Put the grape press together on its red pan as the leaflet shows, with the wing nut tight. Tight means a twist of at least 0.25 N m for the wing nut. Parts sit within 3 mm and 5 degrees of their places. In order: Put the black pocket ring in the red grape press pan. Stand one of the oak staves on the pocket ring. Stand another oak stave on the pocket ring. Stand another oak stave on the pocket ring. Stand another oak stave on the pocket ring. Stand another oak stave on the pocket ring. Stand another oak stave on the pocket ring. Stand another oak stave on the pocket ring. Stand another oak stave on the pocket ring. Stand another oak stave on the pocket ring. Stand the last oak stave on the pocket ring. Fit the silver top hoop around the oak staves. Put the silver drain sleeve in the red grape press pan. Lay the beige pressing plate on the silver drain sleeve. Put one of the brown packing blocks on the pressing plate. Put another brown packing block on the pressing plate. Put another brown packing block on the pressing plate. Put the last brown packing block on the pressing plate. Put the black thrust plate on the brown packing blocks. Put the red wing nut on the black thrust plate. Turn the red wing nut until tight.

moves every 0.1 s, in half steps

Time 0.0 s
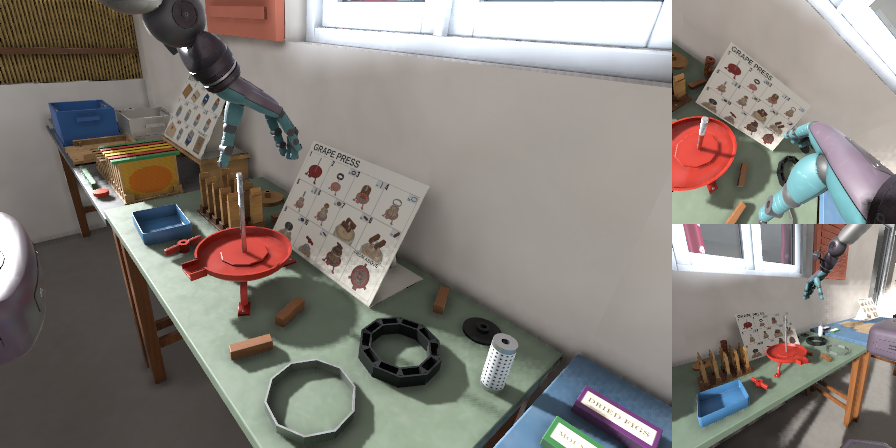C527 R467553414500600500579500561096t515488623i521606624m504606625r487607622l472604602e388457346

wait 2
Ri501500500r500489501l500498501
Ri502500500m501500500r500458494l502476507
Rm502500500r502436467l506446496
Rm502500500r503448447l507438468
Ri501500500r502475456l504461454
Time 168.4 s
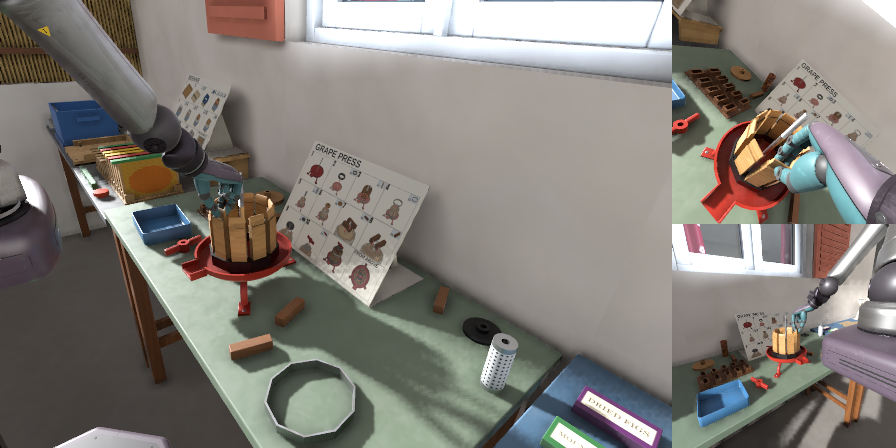C527 R442590435500600509556492583001t514539624i522555626m506556625r490543556l478541551e410472355

R494508507
R497512503
R498514500
R498514500t502516494i499491496m500492496
R500514500t501506498i500497499m500497499
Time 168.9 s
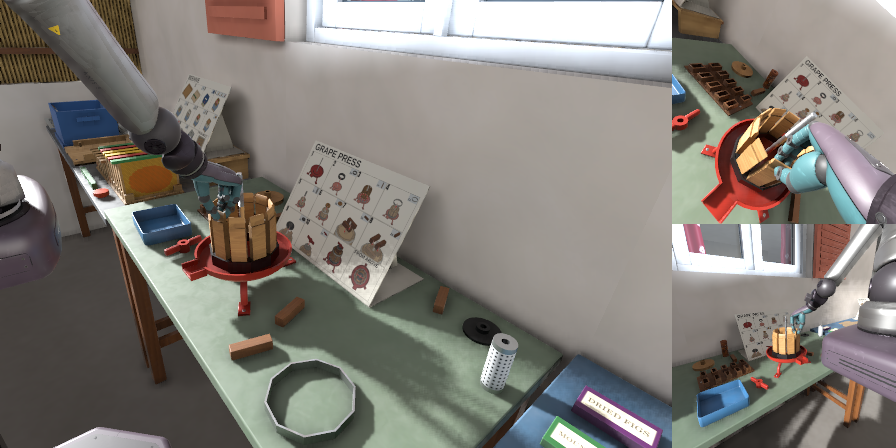C527 R442592436501600507556494583002t514539624i523555625m506556625r490543556l478541551e411471359

R500512500t500499500i500501500m500501500
R500508500t500497500i500503500m500503500
Rt500496500i499505500m500505500
R498502500t500494500i500507500m500507500r500499502l500500503
Ri500505500m500504500r500498506l500499503
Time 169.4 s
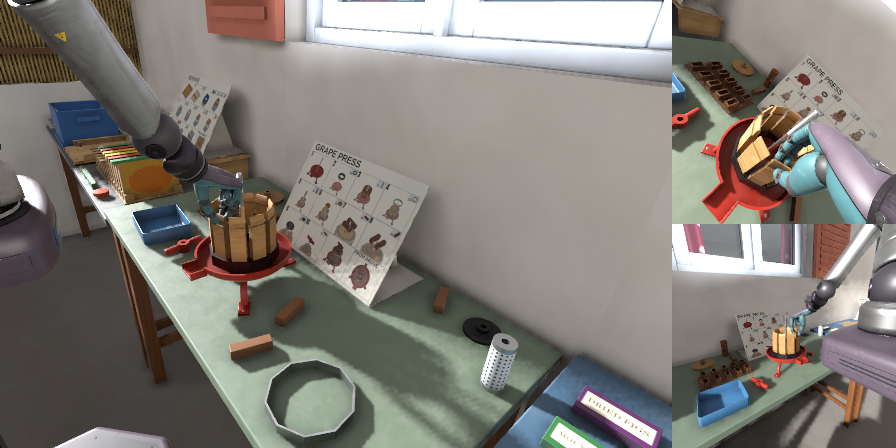C527 R442594436501600507556494583012t514534624i522560626m506561625r490543557l478541551e413472360

Rt501497500i501502500r500499504l501498506
Rl500499504
R500482498r500498503l500500503
R500452498r500498504l500500502
R508430491498500500500
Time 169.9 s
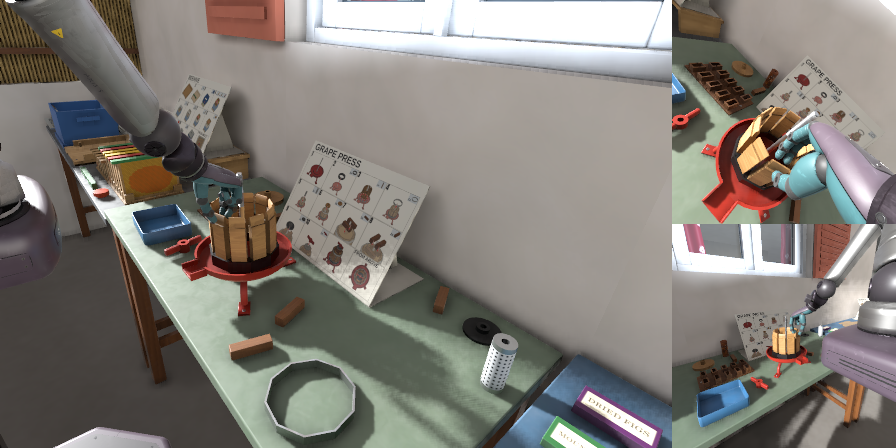C527 R442592436501600507556494583017t515531624i523562626m506563625r490540563l478540557e410471359

R518424481496498501500r500500502
R539450463493496503500t500501500m500499500r500501502l500500501
R563490444493494505500
R583532428490492506500
R596560416488490508500
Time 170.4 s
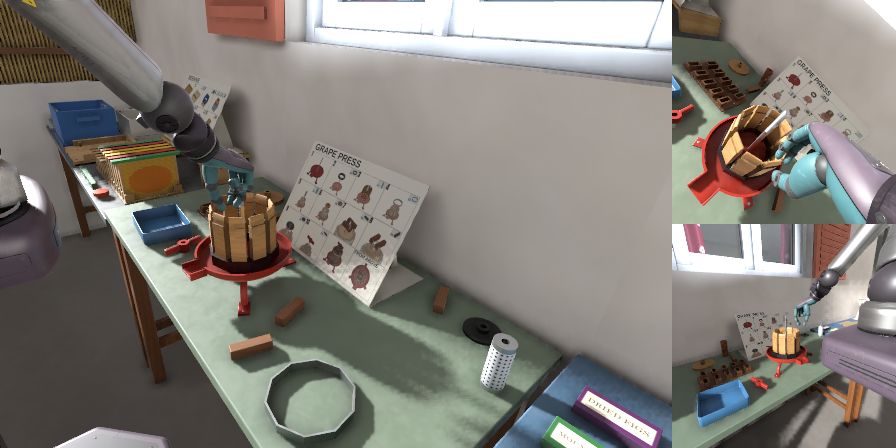C527 R450584428499600503554498584015t515532624i523562626m506562625r490540566l478540559e403469354

R602576409486490507500l501499501
R604582406484490507500
R605586404484490507500
R605586404483490504500
R605586404483488504500
